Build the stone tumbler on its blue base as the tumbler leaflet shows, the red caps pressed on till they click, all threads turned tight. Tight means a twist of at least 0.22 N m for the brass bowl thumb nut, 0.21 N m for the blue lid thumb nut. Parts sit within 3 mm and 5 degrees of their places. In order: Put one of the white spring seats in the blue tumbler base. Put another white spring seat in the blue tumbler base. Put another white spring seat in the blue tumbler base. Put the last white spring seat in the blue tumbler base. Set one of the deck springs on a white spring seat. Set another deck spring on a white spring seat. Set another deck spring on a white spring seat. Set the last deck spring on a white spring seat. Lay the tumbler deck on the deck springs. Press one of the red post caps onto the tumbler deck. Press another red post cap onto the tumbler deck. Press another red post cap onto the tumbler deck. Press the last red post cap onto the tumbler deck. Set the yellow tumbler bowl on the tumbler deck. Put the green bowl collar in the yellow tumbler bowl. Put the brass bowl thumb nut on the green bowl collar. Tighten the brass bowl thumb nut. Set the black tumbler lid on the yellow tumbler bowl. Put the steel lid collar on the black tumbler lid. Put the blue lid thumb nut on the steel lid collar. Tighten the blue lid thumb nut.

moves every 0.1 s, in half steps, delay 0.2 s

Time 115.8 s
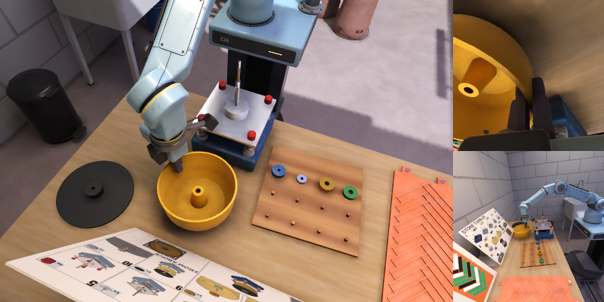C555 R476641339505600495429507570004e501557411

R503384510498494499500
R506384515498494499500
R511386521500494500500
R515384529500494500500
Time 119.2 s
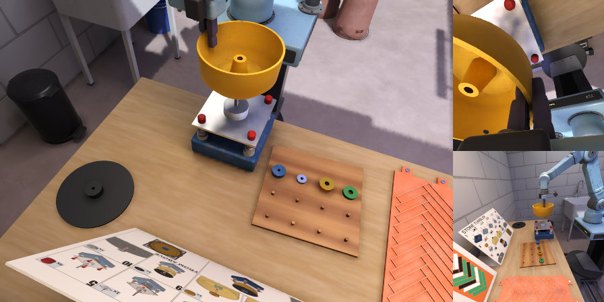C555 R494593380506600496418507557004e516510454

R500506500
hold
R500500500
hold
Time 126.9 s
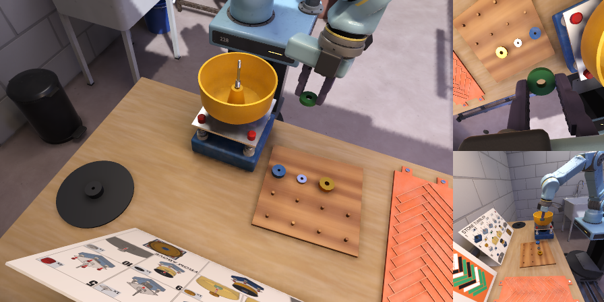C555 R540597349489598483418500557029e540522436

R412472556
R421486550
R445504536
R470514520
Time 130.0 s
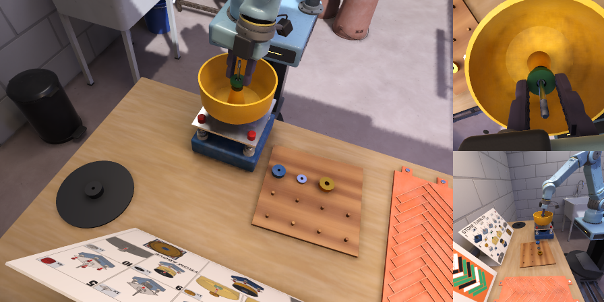C555 R511605367488598483418500557029e527514446

R501514498500500500510
R500508500500500500509
hold
hold
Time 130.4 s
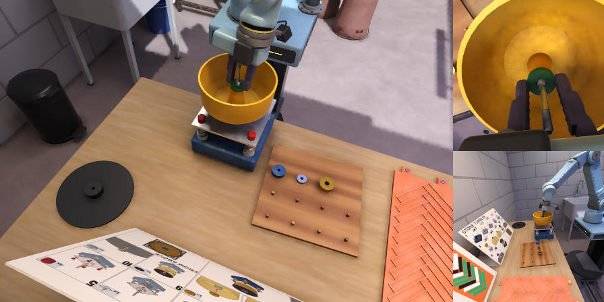C555 R511608366488598483418500557031e527515444

hold
hold
R501484498
R502464497
R503442500
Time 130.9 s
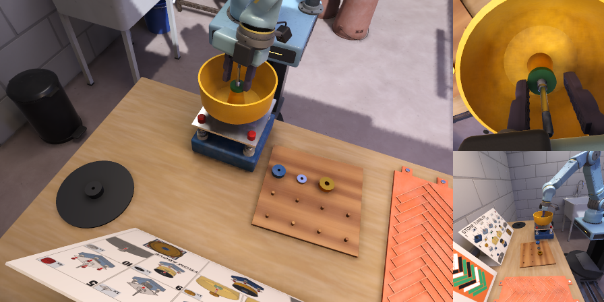C555 R511608367488598483418500557038e528515444

R503426500
R505428496502498501500
R512442491503496500500
R531466479506490499500
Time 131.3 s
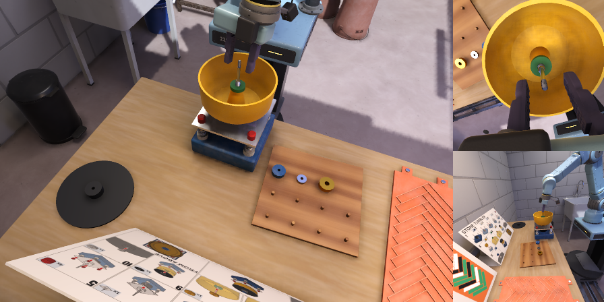C555 R512595366488598483418500557038e528512449

R551490466506486499500
R572518452506480499500
R584536444508476499500
R589550440508476499500
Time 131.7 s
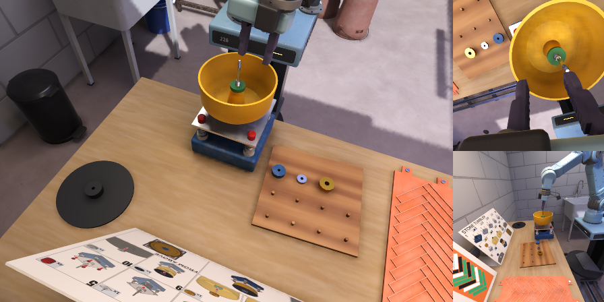C555 R520589361490598486413498549038e529513447

R586560440507476498500
R579566447507476498500
R576572450507476498500
R574582453507474498500
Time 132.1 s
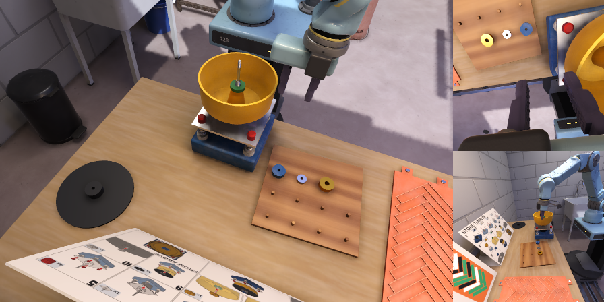C555 R539600348493599490405496532038e536524433

R568588454505474496503
R559592460506476495500
R554598466506476495500
R541602473505476496500
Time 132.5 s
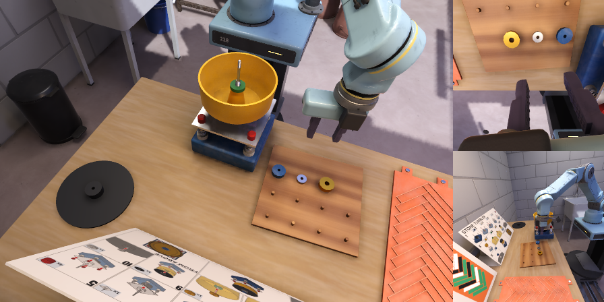C555 R555618339496600495401497513040e542540419

R529598482505478496500
R516578489502482497500
R506550495501488498500
R501524498
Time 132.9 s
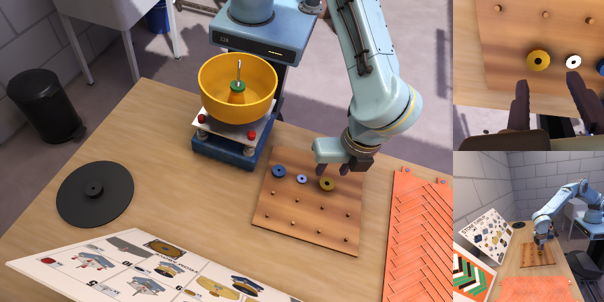C555 R563640334499600500400499496041e546558409

hold
hold
hold
R499516502
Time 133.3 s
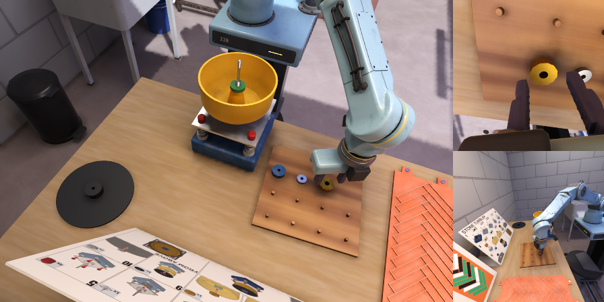C555 R564645333500600500400500492041e546563407

R497530500500500500495
R494532501
R496524499
R497512500
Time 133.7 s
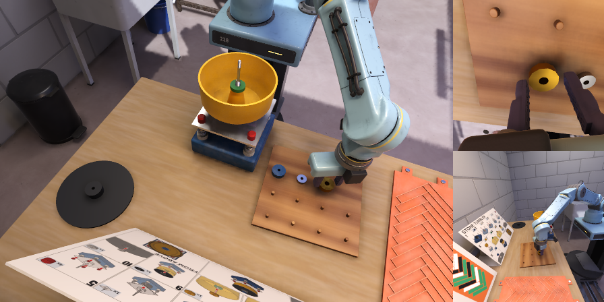C555 R564649333500600500400500492036e546564406

hold
hold
R500500500500500500464
hold
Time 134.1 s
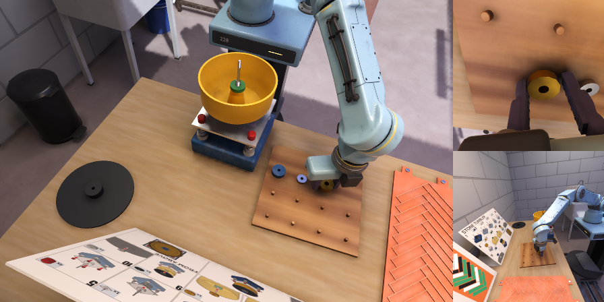C555 R563651333500600500400500492036e546566406

hold
hold
hold
hold
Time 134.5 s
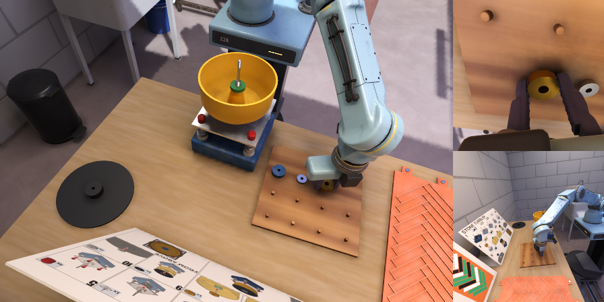C555 R563651333500600500400500492031e546566406

R500480500500496500500
R499458502500490500500
R494434505500470500500
R485416509500450500500
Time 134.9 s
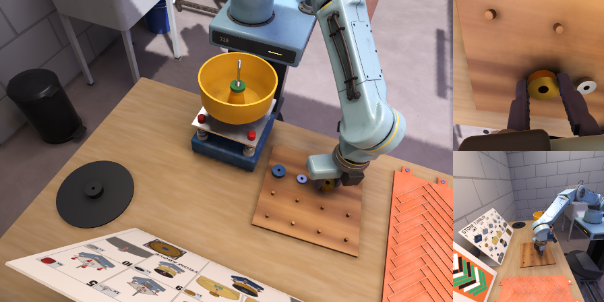C555 R563648333500600500401500490031e546565406

R475404516500438500500
R463402525500430500500
R452404533500426500500
R444410540500428500500
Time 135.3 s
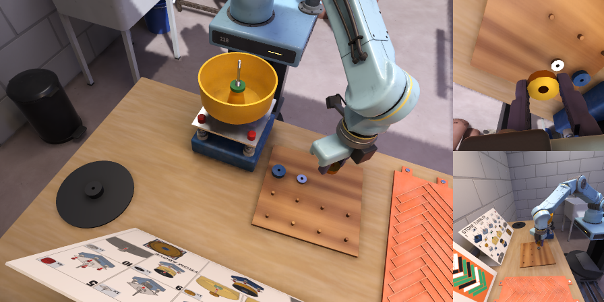C555 R559630336500600500412500453031e541554410

R437416545500426500500
R431420547502426501500
R427428549502428501500
R425434551500428500500
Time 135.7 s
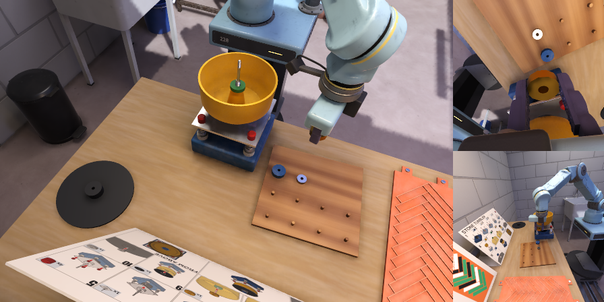C555 R546611345500600499450500413031e530537420

R423440554500426500500
R419444556502426501500
R416452556502428501500
R415460558501430498500
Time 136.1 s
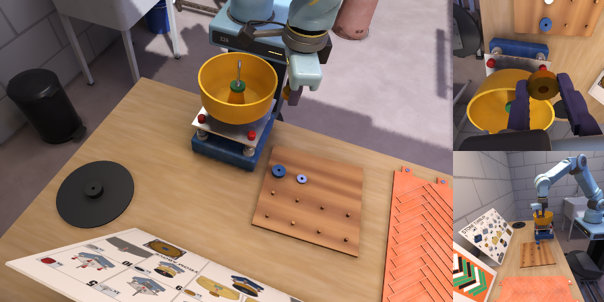C555 R529596356500600499504499400031e517525432

R419470556501434498500
R429482549500442500500
R452500533500458500500
R473512519500472500500
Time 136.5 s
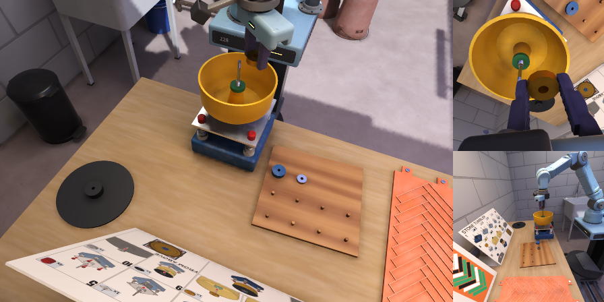C555 R511588368501600499552499414031e506517445

R490512507
hold
R500500500500500500500
hold
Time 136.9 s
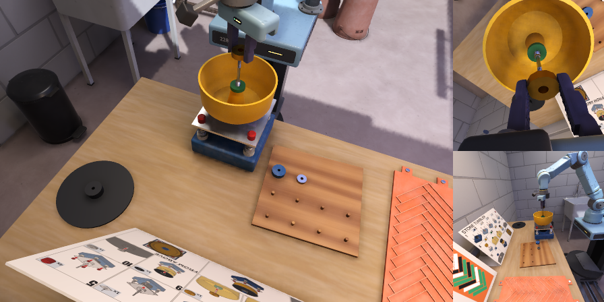C555 R506590372501600499566499425031e502515450

R500502500
R500510500502500501500
R500522500
R500536500
R500544500
R500546500
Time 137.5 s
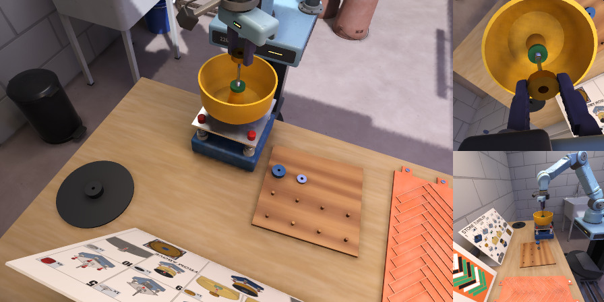C555 R506593372500600500566500425031e502516449

R500542500
R500524500
hold
hold
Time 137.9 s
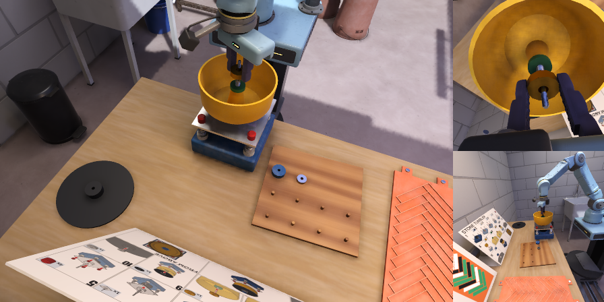C555 R506602372500600500566500425031e501518446

hold
R500500500
R500502500
R500506500
R500510500
R500512500
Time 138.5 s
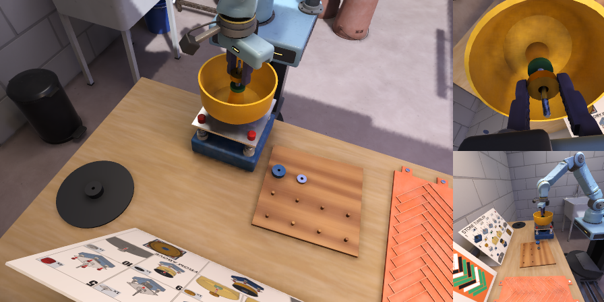C555 R506603372500600500566500425031e500518446

R500510500
R500510500
R500506500
hold
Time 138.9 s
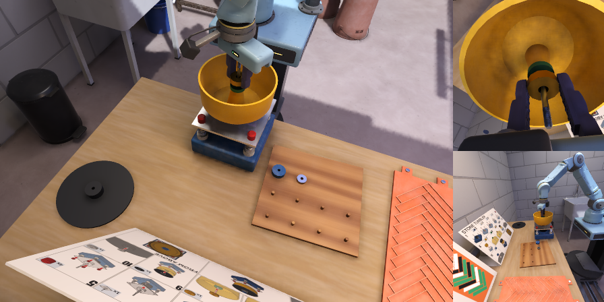C555 R506606372500600500566500425031e500519445

hold
R503504502500526500500
R506502505500554500500
R509502505500580500500
R512500504500598500500
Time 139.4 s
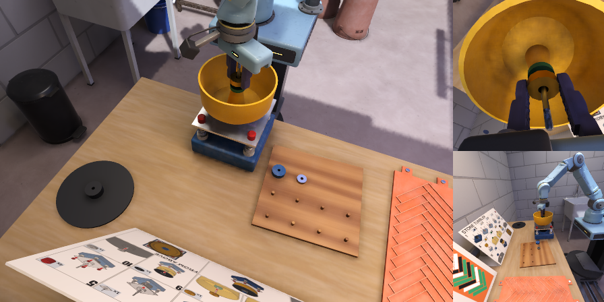C555 R506606372500600500560500420031e501519445

R513500503500606500500
R513500500500606500500
R512500497500606500500
R512500494500606500500
